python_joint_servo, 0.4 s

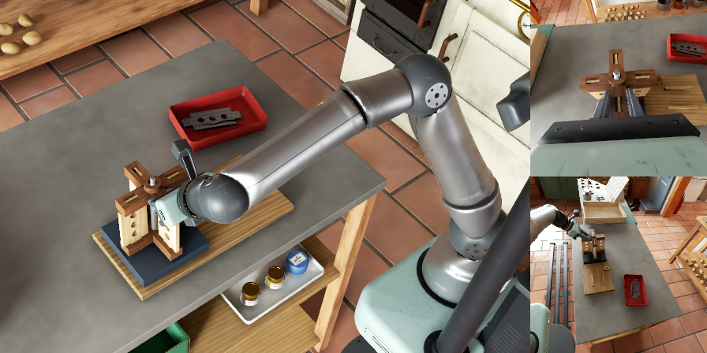R joints -34 27 45 94 -69 68 -80, 402 482 185, 71 4 -71, 5 -100 0, 28. Torso joints 371. Base. Camera -283 911 1183, 47 -46 -75, -62 -78 9
arm.servo_j([-0.588, 0.477, 0.781, 1.634, -1.212, 1.181, -1.393])
arm.gripper.move(0.028)
torso.move(0.371)
base.move(0.000, 0.000, 0.000)

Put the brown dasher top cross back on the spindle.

arm.servo_j([-0.589, 0.477, 0.781, 1.635, -1.213, 1.180, -1.391])
arm.gripper.move(0.046)
